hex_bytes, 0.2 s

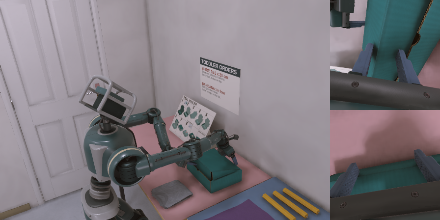R 318 975 1398, 34 92 18, 43 1 -90, 98. L 111 934 1351, 77 53 37, -47 85 -23, 40. Base. Camera 1055, -3 41 91, 100 8 0

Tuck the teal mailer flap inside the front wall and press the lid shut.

8008008008008008001B17FF8107F377F7ED7F6962800800800
